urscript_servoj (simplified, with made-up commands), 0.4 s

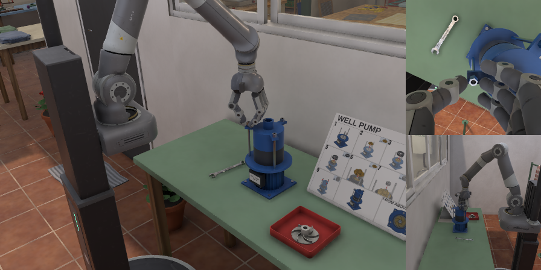R joints 2 18 -23 120 -4 51 11, 471 -173 270, 0 -1 -100, 57 -82 1, 18, tips 0 -22 176, 30 19 178, 0 20 178, -30 19 178. Torso joints 840. Camera -330 -1245 891, 44 78 -45, 85 -53 -8
servoj([0.0368, 0.3075, -0.4028, 2.1026, -0.0659, 0.8825, 0.1910])
rq_move(225)
set_thumb([0.000, -0.022, 0.176])
set_index([0.030, 0.019, 0.178])
set_middle([0.000, 0.020, 0.178])
set_ring([-0.030, 0.019, 0.178])
set_torso([0.840])

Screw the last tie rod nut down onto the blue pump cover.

servoj([0.1858, 0.2957, -0.2358, 2.0999, -0.1366, 0.8784, -0.5825])
set_thumb([0.000, -0.021, 0.176])
set_index([0.030, 0.020, 0.178])
